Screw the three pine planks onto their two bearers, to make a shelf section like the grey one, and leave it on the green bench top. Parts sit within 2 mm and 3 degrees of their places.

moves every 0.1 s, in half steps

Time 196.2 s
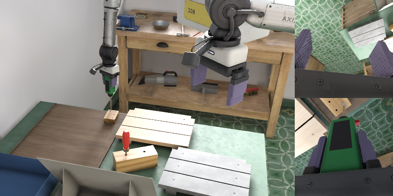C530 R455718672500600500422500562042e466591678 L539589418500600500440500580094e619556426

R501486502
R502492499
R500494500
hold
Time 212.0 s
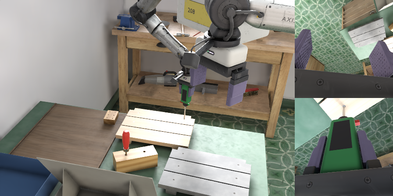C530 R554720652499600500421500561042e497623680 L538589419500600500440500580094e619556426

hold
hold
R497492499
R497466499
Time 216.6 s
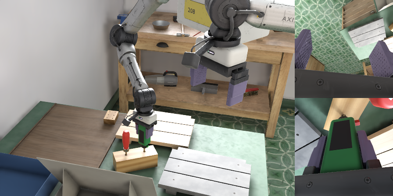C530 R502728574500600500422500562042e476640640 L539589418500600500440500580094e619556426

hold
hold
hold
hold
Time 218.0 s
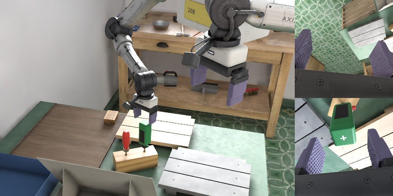C530 R502709575500600500422500562070e471634645 L538589418500600500440500580094e619556426

R526436532
R540462552
R542482553
R532490540
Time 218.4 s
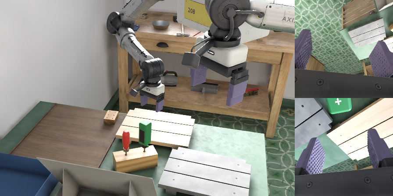C530 R510699585500600500422500562070e472630653 L539589419500600500440500580094e619556426

R516496521
hold
hold
R499500498
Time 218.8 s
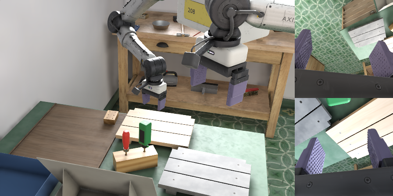C530 R511699586500600500422500562070e473630655 L539589418500600500440500580094e619556426

hold
hold
hold
hold
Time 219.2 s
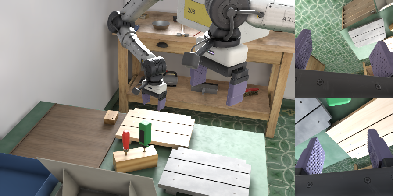C530 R511698586500600500422500562070e473630655 L539589418500600500440500580094e619556426

hold
hold
hold
hold
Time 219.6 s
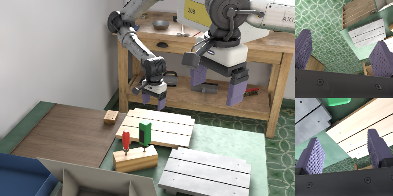C530 R511698586500600500422500562070e473630655 L539589418500600500440500580094e619556426

done
